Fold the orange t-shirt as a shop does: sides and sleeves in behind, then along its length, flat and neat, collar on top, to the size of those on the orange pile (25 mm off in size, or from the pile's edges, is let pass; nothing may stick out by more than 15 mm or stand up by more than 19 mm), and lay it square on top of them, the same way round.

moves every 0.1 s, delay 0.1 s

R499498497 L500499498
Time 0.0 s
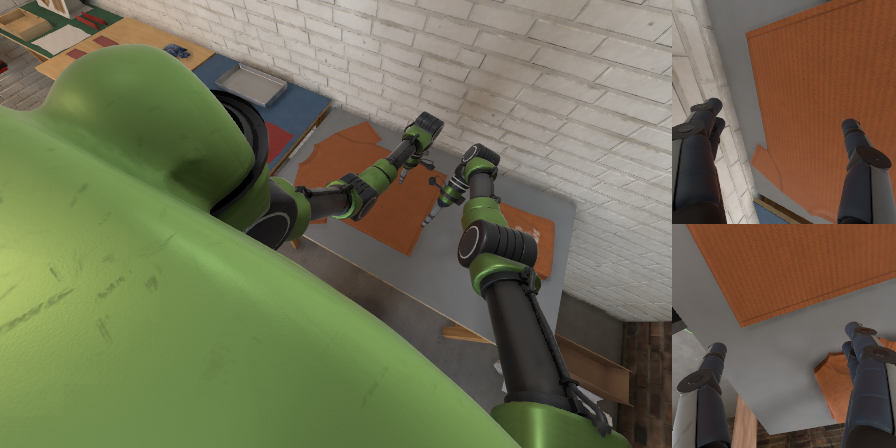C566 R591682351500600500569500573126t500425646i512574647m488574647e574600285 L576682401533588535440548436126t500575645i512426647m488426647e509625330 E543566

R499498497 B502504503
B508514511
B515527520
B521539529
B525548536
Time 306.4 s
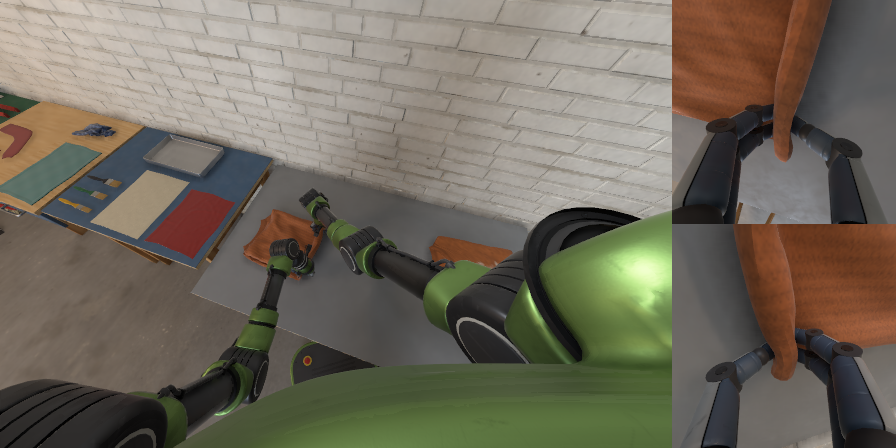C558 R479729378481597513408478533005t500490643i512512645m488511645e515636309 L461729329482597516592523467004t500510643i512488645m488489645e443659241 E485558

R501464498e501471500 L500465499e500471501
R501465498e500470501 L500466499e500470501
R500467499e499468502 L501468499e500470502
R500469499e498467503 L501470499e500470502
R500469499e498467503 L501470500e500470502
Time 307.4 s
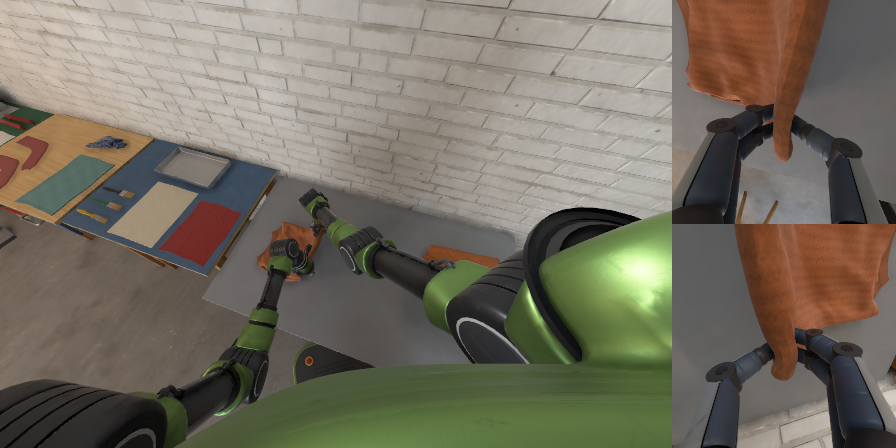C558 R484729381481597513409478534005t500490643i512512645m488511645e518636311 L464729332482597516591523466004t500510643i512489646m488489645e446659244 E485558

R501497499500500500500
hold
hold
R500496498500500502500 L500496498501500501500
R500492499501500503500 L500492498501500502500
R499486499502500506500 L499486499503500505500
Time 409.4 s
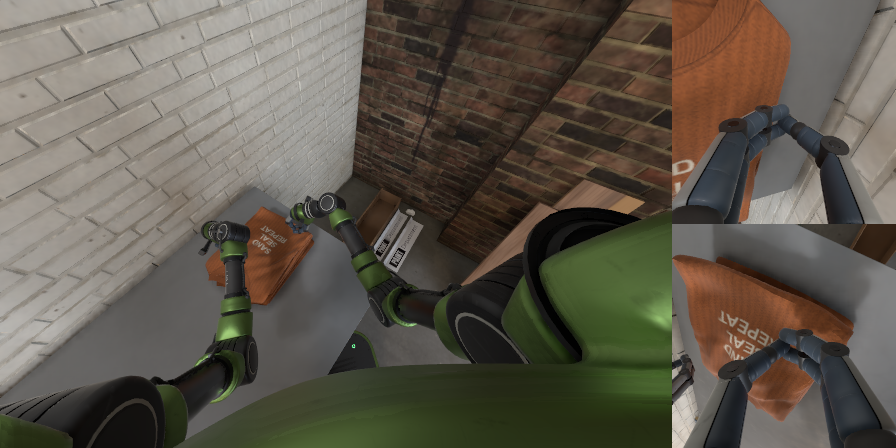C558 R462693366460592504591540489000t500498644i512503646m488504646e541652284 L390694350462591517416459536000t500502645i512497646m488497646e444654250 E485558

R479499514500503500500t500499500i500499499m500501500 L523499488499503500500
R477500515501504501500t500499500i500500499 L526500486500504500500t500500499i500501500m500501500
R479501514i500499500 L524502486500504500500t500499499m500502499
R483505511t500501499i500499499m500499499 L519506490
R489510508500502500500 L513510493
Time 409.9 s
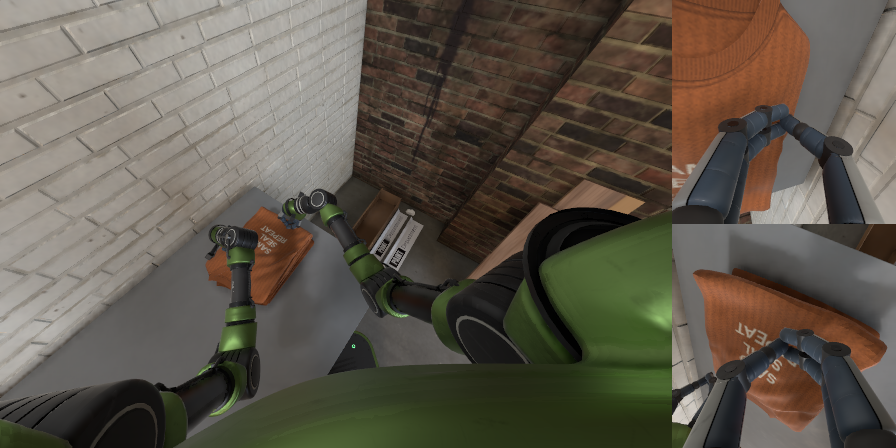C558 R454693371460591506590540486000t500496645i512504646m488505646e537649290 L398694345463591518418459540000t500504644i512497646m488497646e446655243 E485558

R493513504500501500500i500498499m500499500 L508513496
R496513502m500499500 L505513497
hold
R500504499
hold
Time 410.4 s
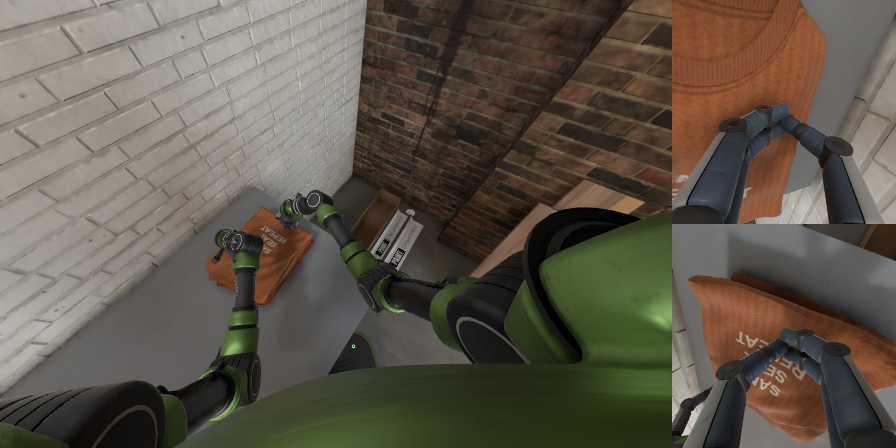C558 R452697373460592506590540485000t500496644i512504646m488505646e534648292 L401698344463591518418459540000t500504644i512497646m488497646e447656241 E485558

Ri500499500 Lt500499500
Lm500501500
hold
R500500500 L500500499
R500502500 L500502499m500501500
R500503499 L500505499
R501504499 L501508499
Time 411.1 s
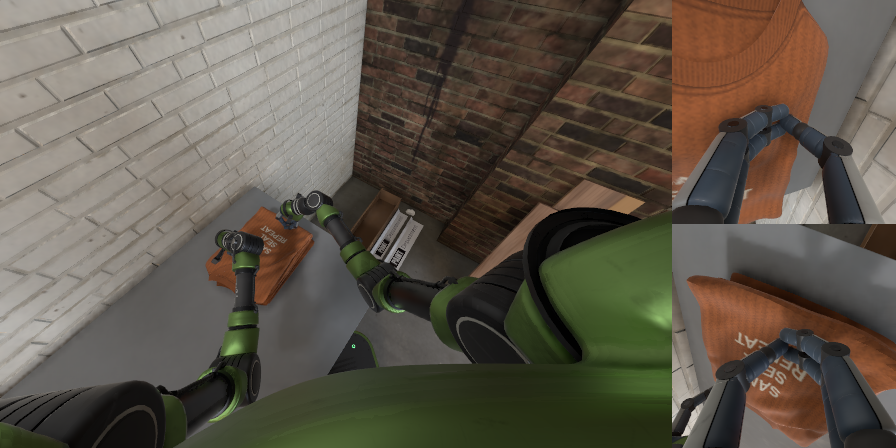C558 R452698373460591506590540485000t500496644i512504646m488505646e534648292 L401699344463591518418459540000t500504644i512497646m488497647e447656241 E485558

R501504499 L501509499t500500499m500500499
R501503499 L501509499t500494498i500503498m500503498
R501503499 L501509499t500491497i500505497m500506497
R500503499 L500509499
R500504499 L500509499i500505498
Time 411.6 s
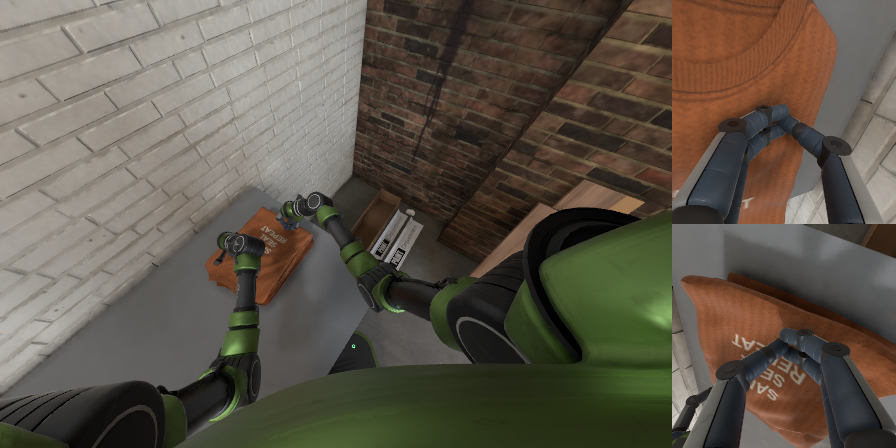C558 R452700373460591506590540485000t500496644i512504646m488505646e534648292 L401703344463591518418459540000t500502644i512497646m488497646e447656241 E485558

R500503499 L500509499t500493497i500506498
R501503499 L500509499t500493497
R501504499 L501509499
R501504499 L500510499
R500504500t500502500
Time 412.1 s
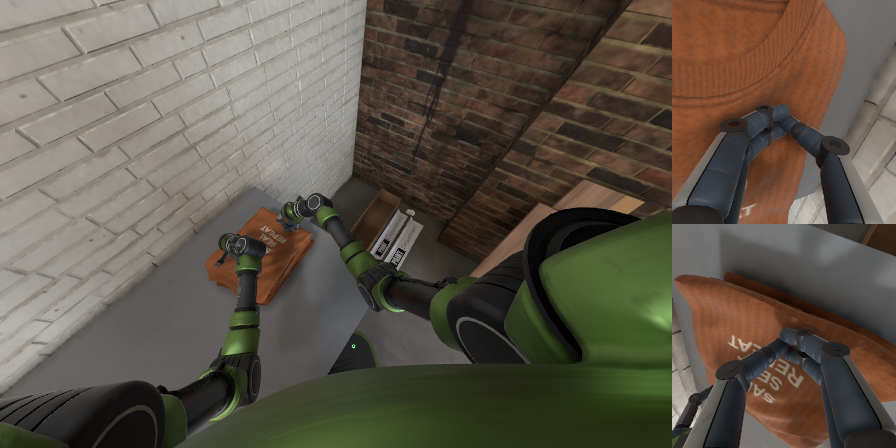C558 R452701373460591506590540485000t500496644i512504646m488505646e534648293 L401705344463591518418459540000t500502645i512498646m488498645e446656241 E485558

R499504500t500505498i500496498m500497499
R499504500t500508497i500494497m500495498 L499507499
R499504500t500508497
R500504500
R500503500
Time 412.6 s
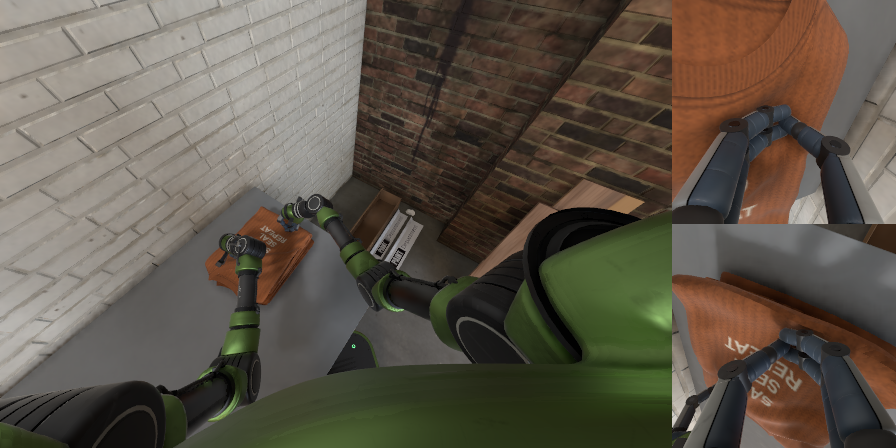C558 R451703373460591506590541485000t500498644i512504646m488505646e533647294 L401705345463591518418459540000t500503645i512499645m488499645e446656242 E485558

R500502500
hold
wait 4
R499497500 L499503499
R499492500 L499498500
R499486500 L500490500
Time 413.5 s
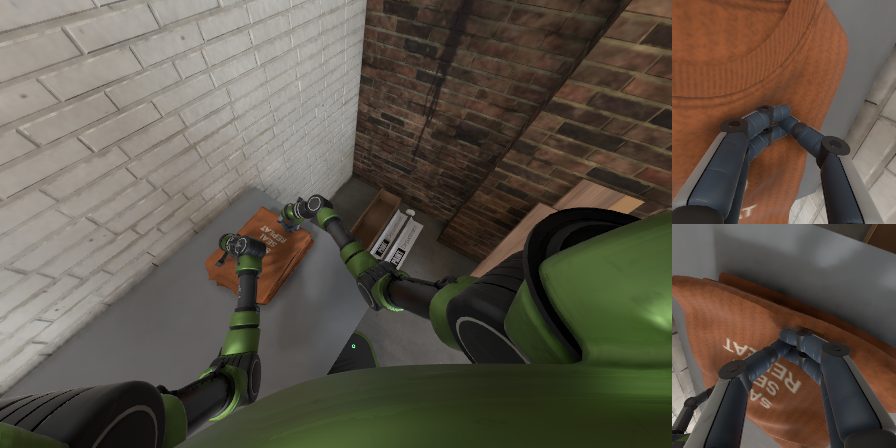C558 R451704373460591506590541485000t500498644i512504646m488505646e533647294 L401705345463591518418459540000t500503645i512499645m488499645e446656242 E485558

R499480500 L500482501
R498476500 L501475501
R498474500 L502472502
R497477501 L504474502
R495482502t500502499i500496499m500498499 L504480504
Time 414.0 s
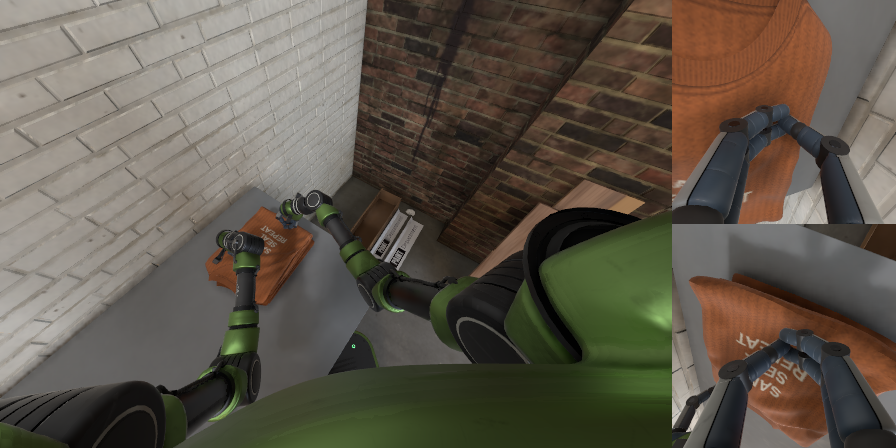C558 R451697373460591506590540485000t500498644i512504646m488505646e534647292 L401699344463591518418459540000t500502645i512497646m488497646e447656241 E485558

R492489505t500499500i500499500m500501500 L506487507
R488494507500501500500t500498500 L508493511t500502500i500499500m500500501
R482498511500502500500i500499500 L512497516499501500500i500499500m500500501
R478499514t500500499i500499499m500499500 L515499520m500501500
R477500514501502500500t500501499 L516500521i500501500m500501499
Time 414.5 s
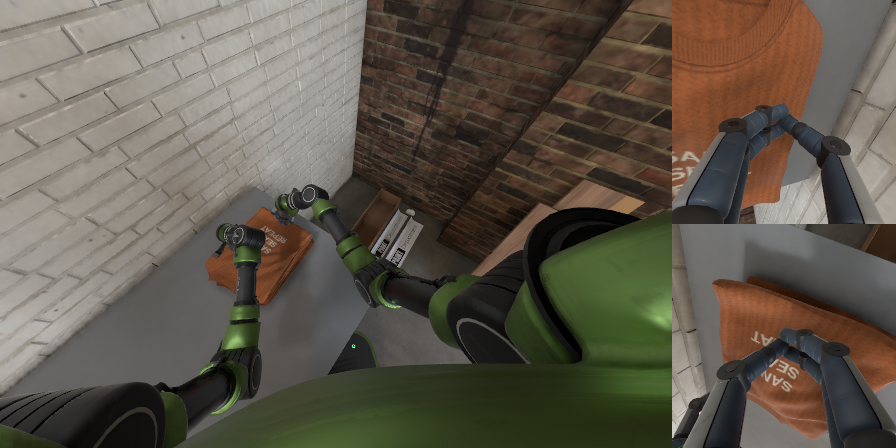C558 R447692375460591506590540485000t500496645i512504647m488506646e531646296 L404694348463591518418459541000t500504645i512496646m488496647e447655245 E485558

R478500513501502500500i500499499 L515501519500501499500
R483505510m500499500 L512505515t500499500
R489510506 L508510510
R494512503 L505512506
R497512501 L503513503t500501500
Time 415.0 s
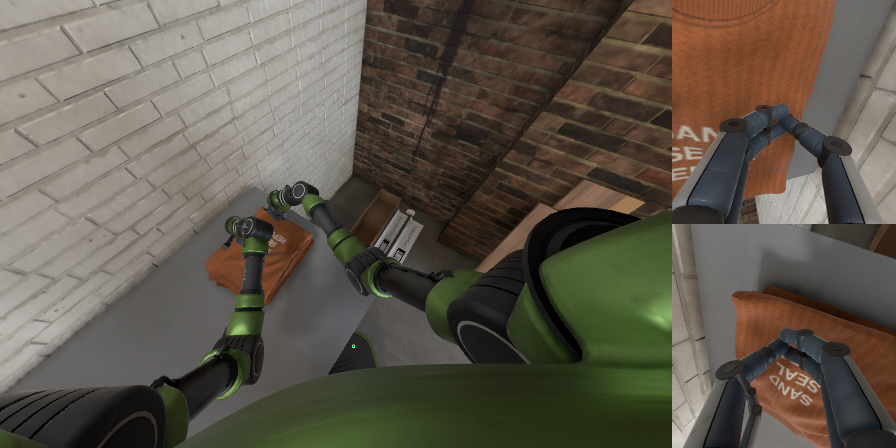C558 R440694380460592508590540483000t500496644i512504646m488505646e526641301 L409695355464592518418460542000t500504645i512497647m488497646e447654251 E485558

Li500500499m500500499
Lm500500499
L501501499t500499500
Lt500498500i500501500m500501500
hold
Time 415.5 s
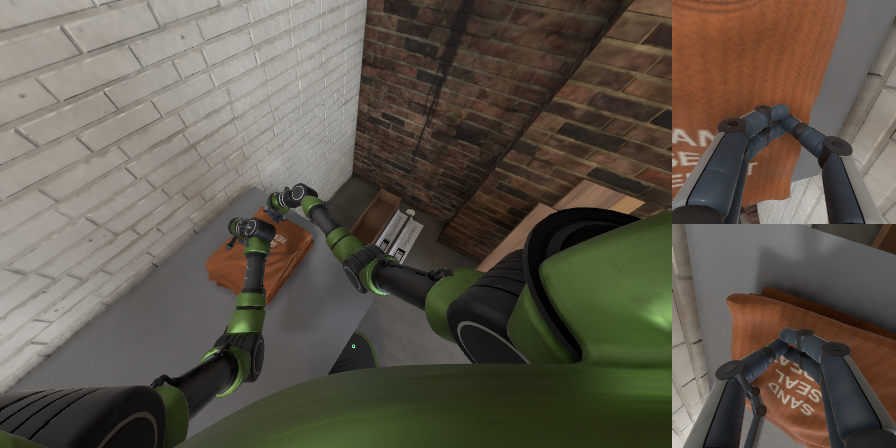C558 R439697381460591508590540483000t500496644i512504646m488505646e525640302 L409699356464592518418460542000t500504645i512496646m488496646e447654252 E485558

hold
Lt500501500i500501500m500501500
R501500499 Li500500499m500501500
R501502499 L501502499m500500499
R501503499 L501504499
R500504499 L501507499i500501500m500501500
R500504499 L500508499t500499499m500501500
R500503499 L500509500t500496499i500502500m500503500
